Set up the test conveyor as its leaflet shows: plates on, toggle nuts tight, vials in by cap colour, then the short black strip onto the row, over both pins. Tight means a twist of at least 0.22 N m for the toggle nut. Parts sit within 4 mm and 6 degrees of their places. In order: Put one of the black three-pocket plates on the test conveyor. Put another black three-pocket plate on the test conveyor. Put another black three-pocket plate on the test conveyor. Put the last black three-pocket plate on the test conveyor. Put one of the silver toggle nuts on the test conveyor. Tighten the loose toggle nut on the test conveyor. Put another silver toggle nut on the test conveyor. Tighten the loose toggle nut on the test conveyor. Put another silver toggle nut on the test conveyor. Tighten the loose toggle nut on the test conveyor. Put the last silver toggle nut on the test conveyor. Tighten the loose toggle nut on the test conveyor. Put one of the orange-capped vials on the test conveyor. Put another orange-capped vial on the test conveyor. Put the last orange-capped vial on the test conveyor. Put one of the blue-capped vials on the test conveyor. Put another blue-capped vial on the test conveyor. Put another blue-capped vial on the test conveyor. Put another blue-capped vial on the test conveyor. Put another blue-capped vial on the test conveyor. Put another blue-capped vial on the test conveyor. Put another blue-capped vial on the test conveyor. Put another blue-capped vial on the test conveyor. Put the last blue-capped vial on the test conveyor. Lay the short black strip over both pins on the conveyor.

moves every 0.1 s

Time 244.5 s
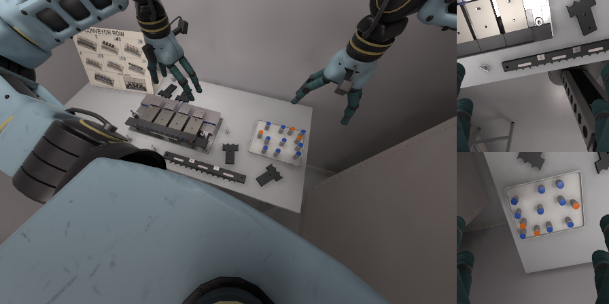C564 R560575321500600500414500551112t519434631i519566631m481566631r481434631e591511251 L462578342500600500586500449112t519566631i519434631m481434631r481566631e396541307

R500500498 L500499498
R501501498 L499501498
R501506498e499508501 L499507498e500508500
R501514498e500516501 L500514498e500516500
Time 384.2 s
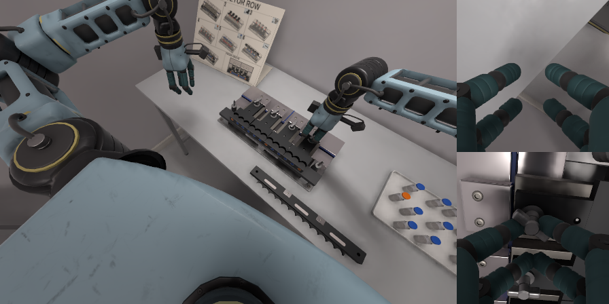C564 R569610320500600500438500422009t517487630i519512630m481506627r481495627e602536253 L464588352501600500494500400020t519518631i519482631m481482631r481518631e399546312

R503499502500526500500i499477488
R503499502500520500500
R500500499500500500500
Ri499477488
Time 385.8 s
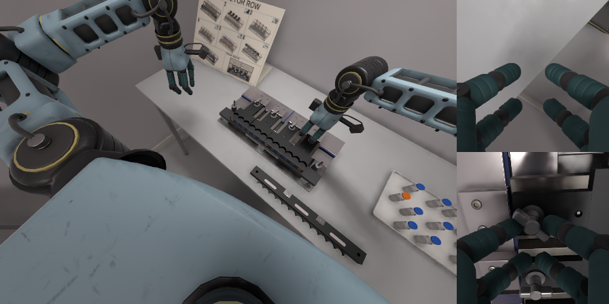C564 R569610320500600500429500430017t517483630i519516631m481509628r481491628e602536253 L464588352501600500494500400020t519518631i519482631m481482631r481518631e399546312

R515467488502499502500t501494501i500507500m500509502r500490502
R535471474505496504500m500511502r500488502
R554483461507494507500t501495500m500511502r500489502
R566496453508493509500t501498500r500493501
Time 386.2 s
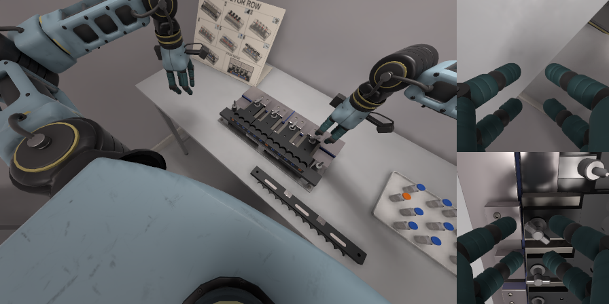C564 R579600314496600505432501427028t518478631i519522631m481518630r481482630e611532241 L464588352501600500494500400020t519518631i519482631m481482631r481518631e400546312

R570507450508492510500m500504501r500496501
R570513449508492510500r500497501e525520424
R570516450507492510500m500502501e515520431
R569517450507492510500e508520439
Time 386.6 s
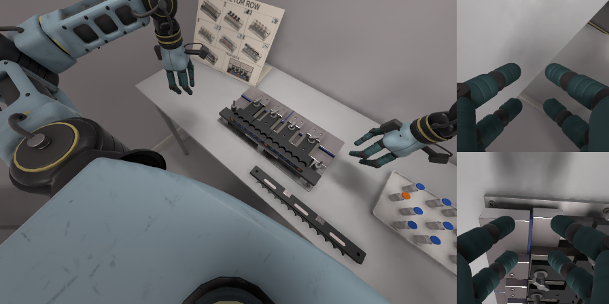C564 R603603298483597514439500421030t518477631i519523631m481522631r481478631e620538215 L464588352501600500494500400020t519518631i519482631m481482631r481518631e399546312

R569517451507492510500e503520449
R569517450507492510500e499515458
R568517451507493510500
R567517452506493510500
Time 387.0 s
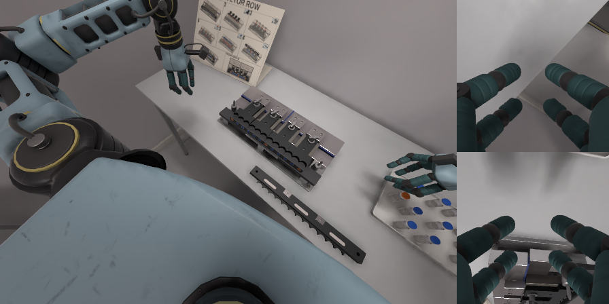C564 R627609282468593520446500416030t518477631i519523631m481523631r481477631e621545199 L464588352501600500494500400020t519518631i519482631m481482631r481518631e399546312

R557515459506494508500
R543514469504495506500
R526510481503497503500
R512505491501498501500
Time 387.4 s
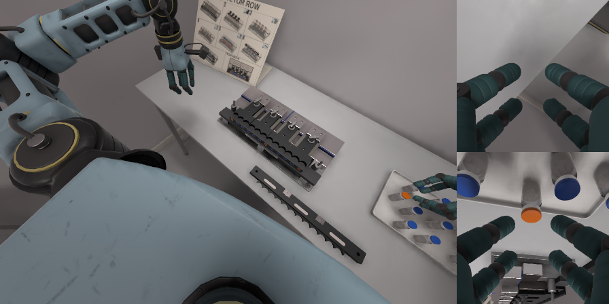C564 R643614270459588523452500412030t518477631i519523631m481523631r481477631e621548198 L464588352500600500494500400020t519518631i519482631m481482631r481518631e399546313

hold
hold
hold
hold
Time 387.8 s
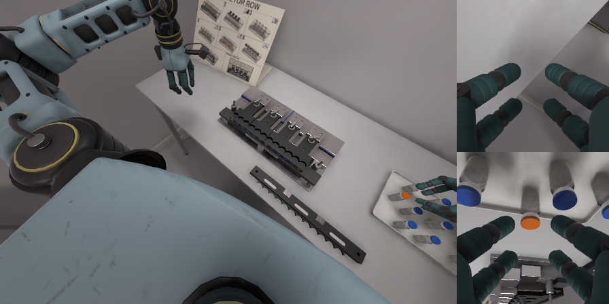C564 R644614269458588523452500412030t518477631i519523631m481523631r481477631e621548198 L464588352500600500494500400020t519518631i519482631m481482631r481518631e399546312

hold
R499499500
R498499501
hold
hold
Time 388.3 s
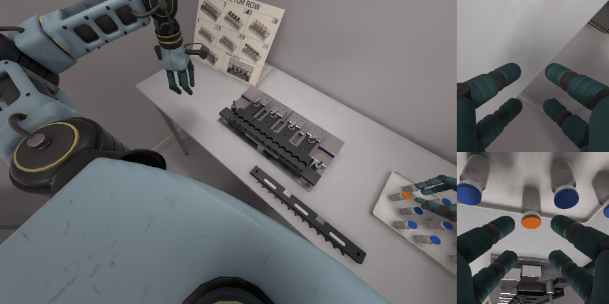C564 R644614270459588523452500412030t518477631i519523631m481523631r481477631e621548198 L464588352500600500494500400020t519518631i519482631m481482631r481518631e399546312

hold
hold
R493503504
R487507508
R483510509
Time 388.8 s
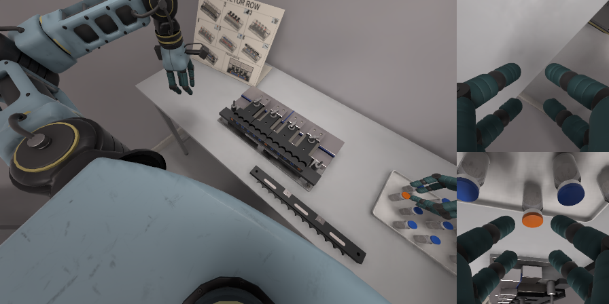C564 R641616272459588523452500412030t518477631i519523631m481523631r481477631e621548199 L464588352500600500494500400020t519518631i519482631m481482631r481518631e399546312

R485511508
R489512505
R494511503
R497508500
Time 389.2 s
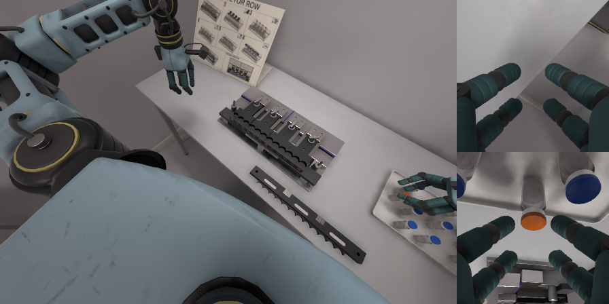C564 R638620274458588522453500412030t518477631i519523631m481523631r481477631e621549199 L464588352500600500494500400020t519518631i519482631m481482631r481518631e399546312

R499504499
hold
hold
Rt500504500i500496500m500495500r500505500
hold
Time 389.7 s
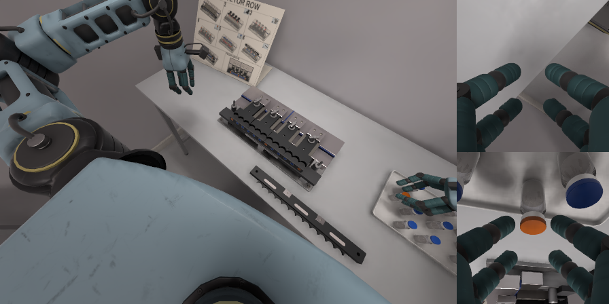C564 R638621273458588523452500412028t518478631i519522631m481522631r481478631e621549199 L464588352500600500494500400020t519518631i519482631m481482631r481518631e399546312

Rt500505500i500496500m500495500r500505500
Rt500505500i500496500m500495500r500505500
Rt500504500i500496500m500495500r500505500
Rt501500500i500501500m500499500r500501500
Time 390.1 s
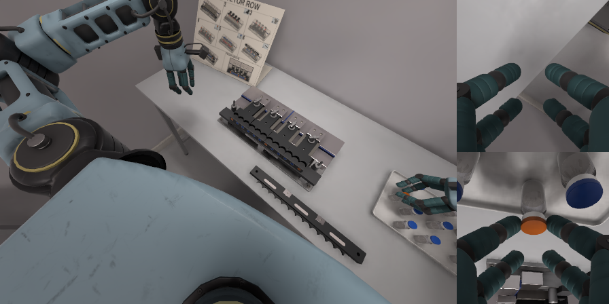C564 R638621273458588523452500412019t518483631i519519631m481516631r481484631e621549199 L464588352500600500494500400020t519518631i519482631m481482631r481518631e399546312

Rt500504498i500492497m500493497r500507497
Rt500510496i500484494m500486494r500514494
Rt500513494i500479491m500481491r500518491
Rm500486493r500513494
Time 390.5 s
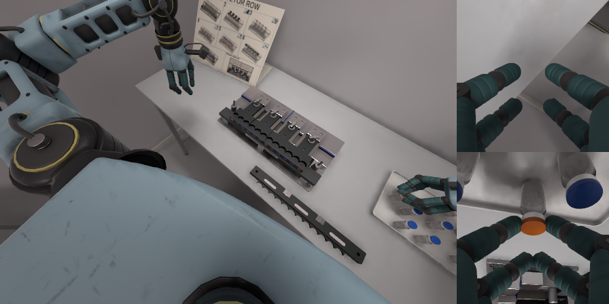C564 R638621273458588523452500412016t519485630i519517630m481506627r481494627e621549199 L464588352500600500494500400020t519518631i519482631m481482631r481518631e399546312

Rt500513495i500480492r500510495
hold
hold
R496485501
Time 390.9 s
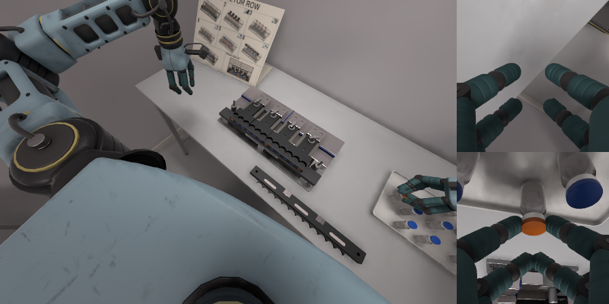C564 R638621273458588523452500412016t519485630i519517630m481506627r481494627e621549199 L464588352500600500494500400020t519518631i519482631m481482631r481518631e399546312

R490472505
R472465515500501500500
R453467526500503500500e500489498 Le502500501
R439470534500503500500
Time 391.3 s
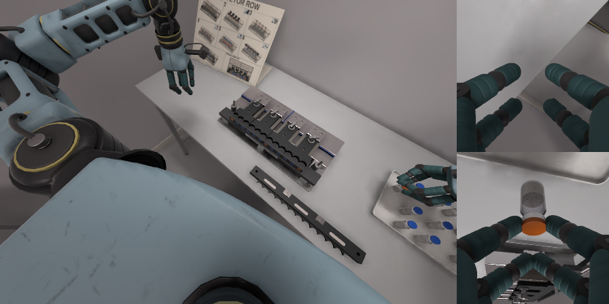C564 R628610280460588523450500413016t519485630i519517630m481506627r481494627e621547197 L464588352500600500494500400020t519518631i519482631m481482631r481518631e399546313

R433471537500504500500
R431472537500503501500
R431472537500504501500
R432472537500504501500e501487528
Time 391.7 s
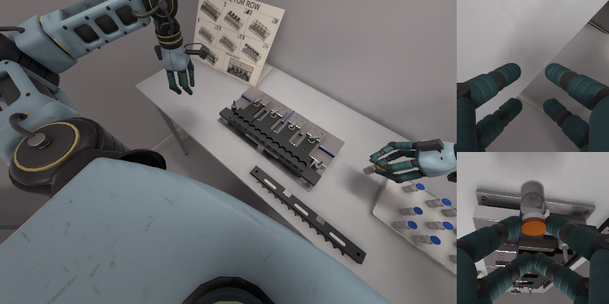C564 R604600293461589525447500415016t519485630i519517630m481506627r481494627e621544202 L464588352500600500494500400020t519518631i519482631m481482631r481518631e399546312

R431472537501504501500e499483535
R431474538501503501500
R430477538501503501500t500512496i501479491
R429482539501504501500
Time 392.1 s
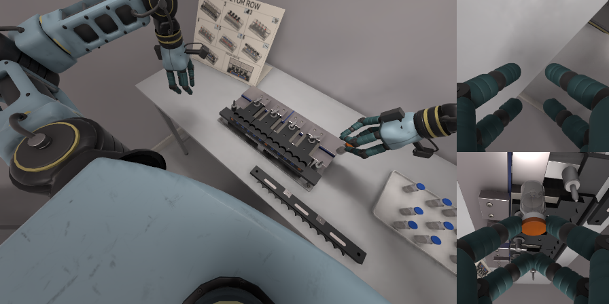C564 R581591306462589526443500418016t519485630i519517630m481506627r481494627e620537215 L464588352500600500494500400020t519518631i519482631m481482631r481518631e399546312

R428488539501504501500
R428494539501504501500
R428499539501504501500e473486561
R427502539501504501500
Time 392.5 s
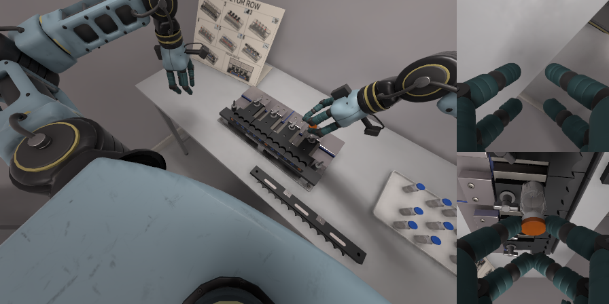C564 R556590320463589528439500421016t519485630i519517630m481506627r481494627e614533234 L464588352500600500494500400020t519518631i519482631m481482631r481518631e399546312

R428505540501504501500
R428506539501504501500
R428507539501504500500
R428508539501504500500
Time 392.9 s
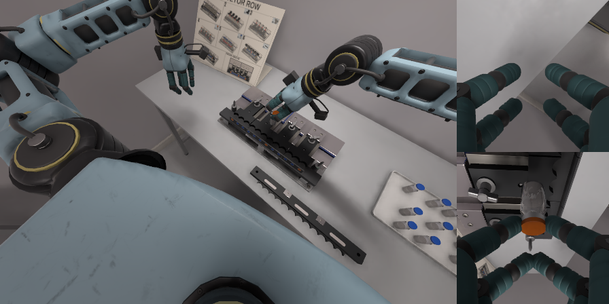C564 R532592334464589529436499423016t519485630i519517630m481506627r481494627e599531254 L464589352500600500494500400020t519518631i519482631m481482631r481518631e400546312

R428508539501504500500
R430508537502504501500
R436508534502504501500
R453513524
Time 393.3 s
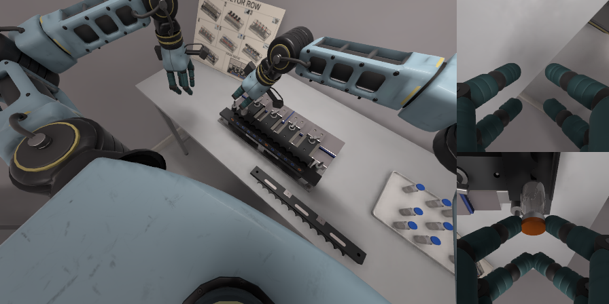C564 R509595346465589530433499426016t519485630i519517630m481506627r481494627e578534269 L464589352500600500494500400020t519518631i519482631m481482631r481518631e400546312

R472517514
R488515506502502500500
R496508501
hold
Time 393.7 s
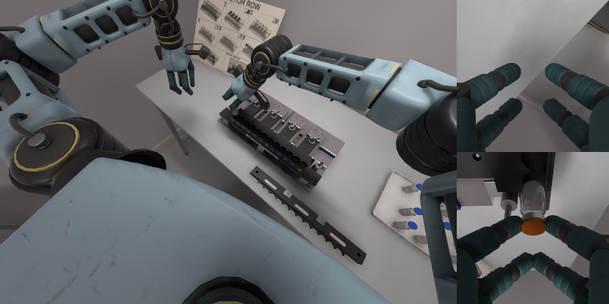C564 R504600349466588532431500427016t519485630i519517630m481506627r481494627e570537272 L464589352500600500494500400020t519518631i519482631m481482631r481518631e400546312

hold
hold
hold
hold
R502499498
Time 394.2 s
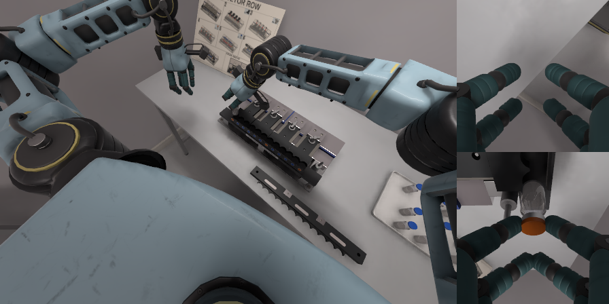C564 R504600349466588533431500427016t519485630i519517630m481506627r481494627e570537272 L464589352501600500494500400020t519518631i519482631m481482631r481518631e400546312

hold
hold
hold
R500500496500500501500
R499501494499500501500
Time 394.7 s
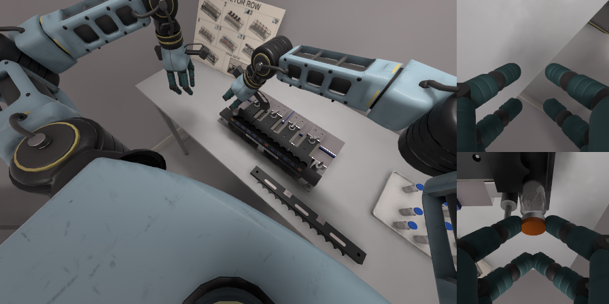C564 R504600349466588532431500427016t519485630i519517630m481506627r481494627e571537272 L464589352501600500494500400020t519518631i519482631m481482631r481518631e400546312

Ri501479491
R500501496i501479491
Ri501479491
Ri501479491
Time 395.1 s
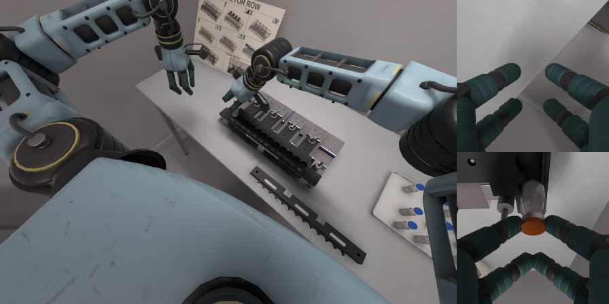C564 R504601348465588532431499427016t519485630i519517630m481506627r481494627e571537272 L464589352501600500494500400020t519518631i519482631m481482631r481518631e400546312

Ri501479491
Ri501479491
R500500499i501479491
R500501500i502479491
R500503500i502479491
R500505499i502479491
R500506498i502479491
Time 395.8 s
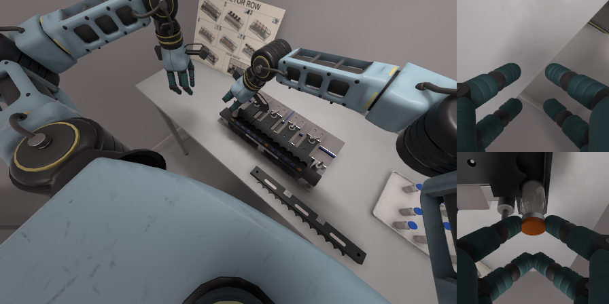C564 R504602348465588532431499427016t519485630i519517630m481506627r481494627e571538272 L464589352501600500494500400020t519518631i519482631m481482631r481518631e400546312

R501506498i502479491
R501506498i502479491
R501506498i502479491
R500505498i502479491
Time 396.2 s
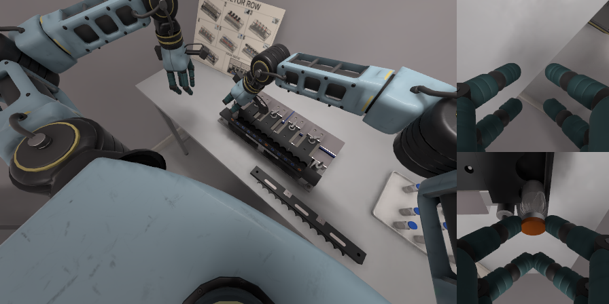C564 R504604348465588532431499427016t519485630i519517630m481506627r481494627e571539272 L464589352501600500494500400020t519518631i519482631m481482631r481518631e400546312

R500505498i502479491
Ri502479491
Ri502479491
Ri502479491
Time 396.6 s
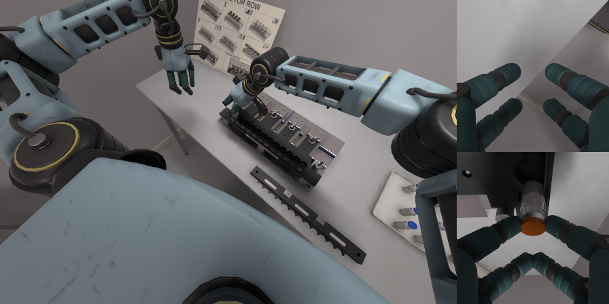C564 R504605348465588532431499427016t518484631i519517630m481506627r481494627e570540273 L464589352501600500494500400020t519518631i519482631m481482631r481518631e400546312

Ri502480491
Ri502480491
Rt500510497i501484494m500492497r500507497
Rt500503499i501495498m500497499r500503499
Rt500499500i500501500m500501500r500499500
Rt500497500i500503500m500503500r500497500
Rt500495500i500505500m500505500r500495500
R500500499t500493500i500507500m500511502r500489502
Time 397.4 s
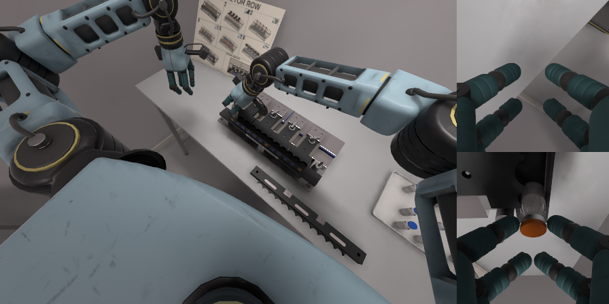C564 R504606348465588532431499427025t518480631i519521631m481510628r481490628e570540272 L464589352501600500494500400020t519518631i519482631m481482631r481518631e400546312

Rt500495501i500504501m500512503r500488503
Rt500498500m500511502r500490502
R501497498i500499500m500507502r500494502
R504484496i500499500r500496501
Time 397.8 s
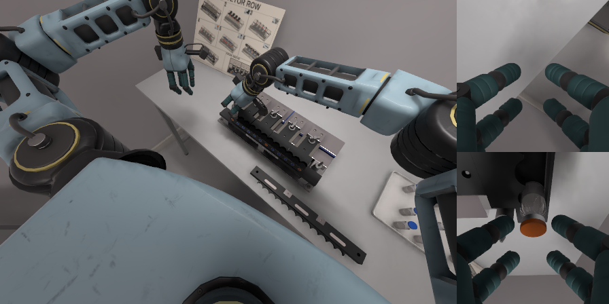C564 R504605348465588532431499427031t518477631i519524631m481522631r481479630e570540273 L464589352501600500494500400020t519518631i519482631m481482631r481518631e400546312

R511472493501502500500
R532474482501505499500
R553485470501509499500e548472474
R569495461500511500500e557472464
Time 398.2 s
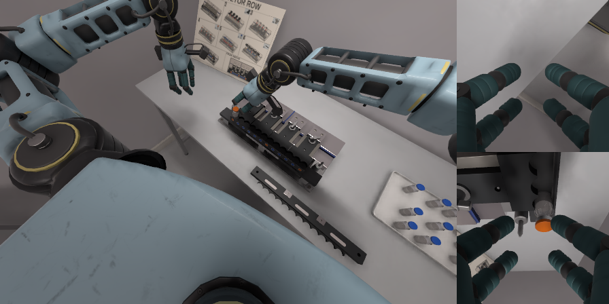C564 R516598342469588536426501433030t518477631i519523631m481523631r481477631e580532268 L464589352501600500494500400020t519518631i519482631m481482631r481518631e400546312

R574499458499512500500e557478458
R575501457499512500500e554484453
R575502458499513500500e550489449
R575503458499513500500e546493445
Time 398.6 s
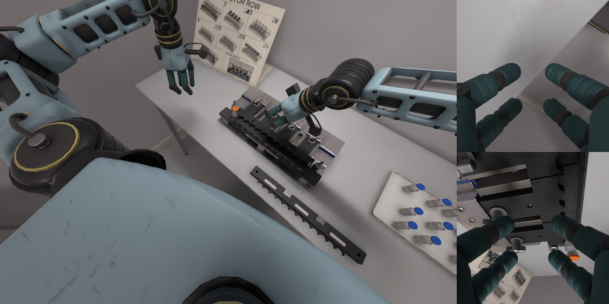C564 R542598328474588540417501444030t518477631i519523631m481523631r481477631e599525252 L464588352501600500494500400020t519518631i519482631m481482631r481518631e400546312

R575503457498513500500e542497441
R575503457498513500500e537502438
R575503457499513500500e532507435
R575503458499513500500
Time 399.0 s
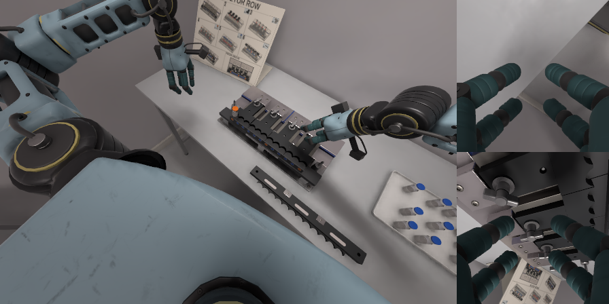C564 R568598314480588544409500458030t518477631i519523631m481523631r481477631e613524230 L464588352501600500494500400020t519518631i519482631m481482631r481518631e399546312

R575504458499513500500e523523432
R575506458499513499500e518532431
R575509458499513499500e511536433
R576511457499513499500
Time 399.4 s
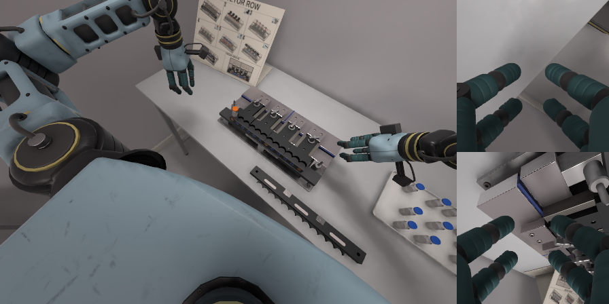C564 R593601301486588546404500472030t518477631i519523631m481523631r481477631e620534206 L464588352501600500494500400020t519518631i519482631m481482631r481518631e399546312

R576512458499513499500
R575512458499513499500
R574513458499513500500
R574513458499513500500
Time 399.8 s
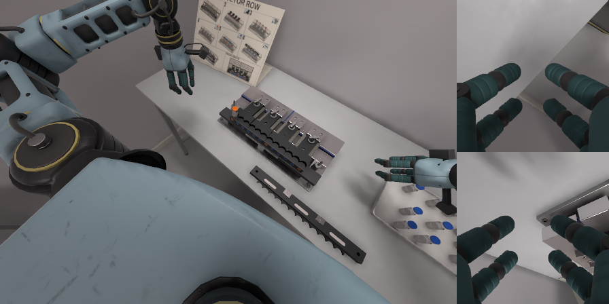C564 R619605287493588548401499487030t518477631i519523631m481523631r481477631e618544187 L464588352501600500494500400020t519518631i519482631m481482631r481518631e399546312

R575512458499513499500
R575512458499513499500
R576512458499514499500
R575512457499514499500
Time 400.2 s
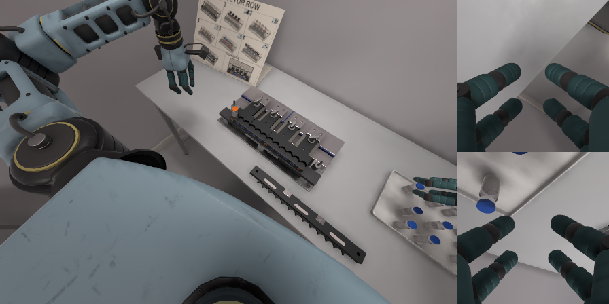C564 R646609274500588548400499502030t518477631i519523631m481523631r481477631e615548179 L464588352501600500494500400020t519518631i519482631m481482631r481518631e399546313

R575511458499514499500
R573511458499513499500
R570511461499512499500
R557511468499510499500
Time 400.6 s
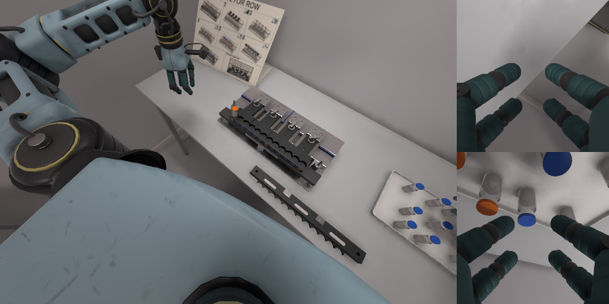C564 R670613260507588547401498517030t518477631i519523631m481523631r481477631e615548179 L464588352500600500494500400020t519518631i519482631m481482631r481518631e399546313

R542510476499508499500
R524506486
hold
R503500497500501498500
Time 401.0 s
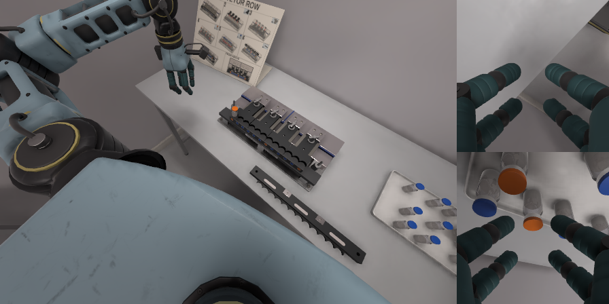C564 R679615256509588546402499522030t518477631i519523631m481523631r481477631e617548182 L464588352500600500494500400020t519518631i519482631m481482631r481518631e399546313

hold
hold
R501503508
R502506516
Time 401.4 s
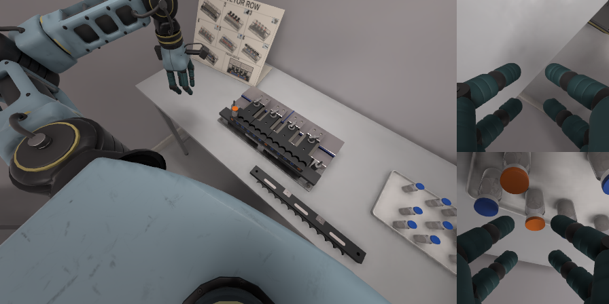C564 R679616257510588546403500522030t518477631i519523631m481523631r481477631e617548183 L464588352500600500494500400020t519518631i519482631m481482631r481518631e399546313

R503509520
R503510518
R501511512
R500511506
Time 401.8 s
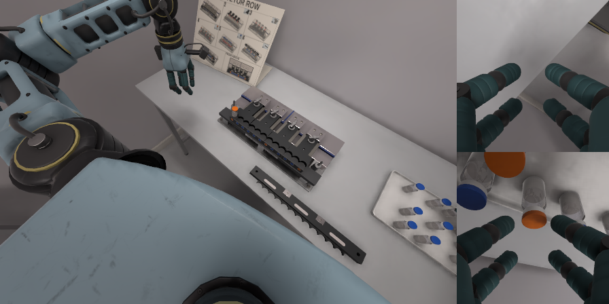C564 R680619263510588546402500522030t518477631i519523631m481523631r481477631e619548189 L464588352500600500494500400020t519518631i519482631m481482631r481518631e399546312

hold
R499504500
R499501499
hold
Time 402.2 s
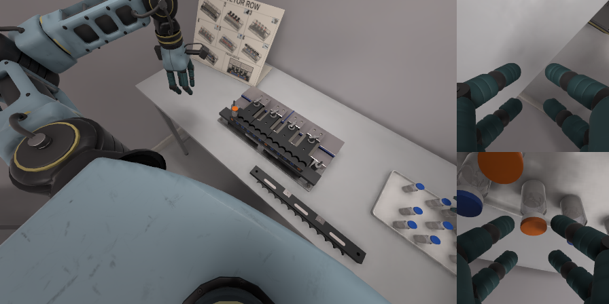C564 R680621263511588546403500522030t518477631i519523631m481523631r481477631e619548190 L464588352500600500494500400020t519518631i519482631m481482631r481518631e399546312

hold
Rt500504500i500495500m500495500r500504500
hold
Rt500504500i500495500m500494500r500504500
Rt500504500i500495500m500495500r500504500
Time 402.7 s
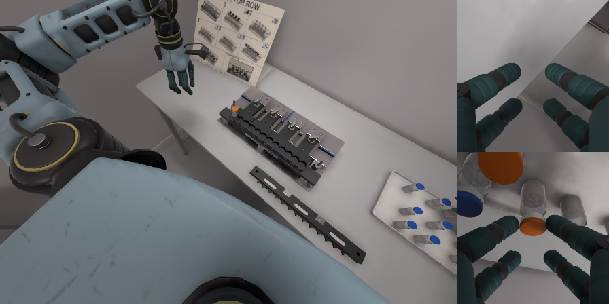C564 R680621263511588546403500522021t518481631i519518631m481517631r481481631e619548190 L464588352500600500494500400020t519518631i519482631m481482631r481518631e399546313

Rt500504501i500495500m500496500r500504501
Rt500504501i500499500r500504501
Rt500502499i500494498m500495498r500503499
Rt500507496i500486494m500488495r500510495
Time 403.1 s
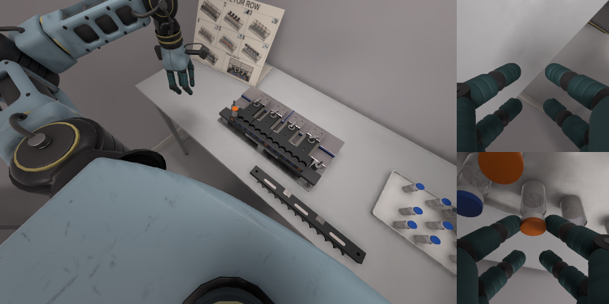C564 R680621263511588546403500522018t518483631i519517631m481512630r481486631e619548190 L464588352500600500494500400020t519518631i519482631m481482631r481518631e399546313

Rt500510495i500481492m500484493r500514493
Rt500511495i500481492m500486493r500513494
Rt500512495i500480491m500490495r500510495
hold
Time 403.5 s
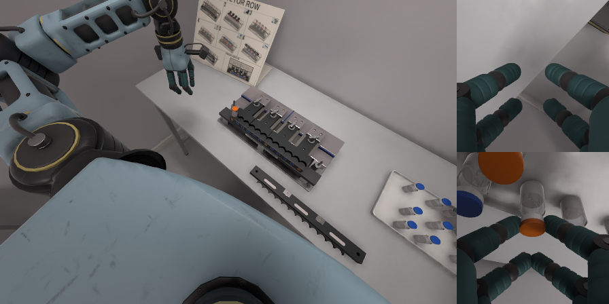C564 R680621263511588546403500522015t518484630i519515631m481504627r481493627e619548190 L464588352500600500494500400020t519518631i519482631m481482631r481518631e399546313

hold
hold
hold
R498499500
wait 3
